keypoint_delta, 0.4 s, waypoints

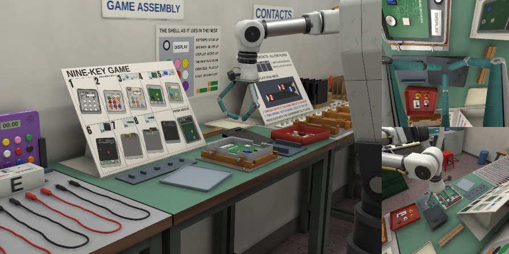R 160 304 1352, -6 100 5, -36 -7 93, 16, tips 0 -15 166, 13 7 166, -12 7 166. Camera 1151, 0 22 98, 100 -1 0

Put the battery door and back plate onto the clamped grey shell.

R501513579509501514474496499t500499501i502501501m498501501
